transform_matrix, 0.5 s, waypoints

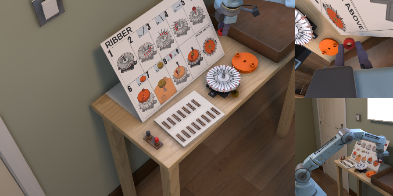R 698 -128 868, 8 12 -99, 89 -46 2, 27. Camera 4 796 1887, 51 -40 -77, -69 -72 -8
matrix: 0.453 0.888 0.077 0.698 0.881 -0.459 0.116 -0.128 0.139 0.015 -0.990 0.868; gripper: 0.027

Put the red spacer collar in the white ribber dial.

matrix: 0.925 0.353 0.138 0.619 0.350 -0.936 0.045 -0.028 0.145 0.007 -0.989 0.869; gripper: 0.025
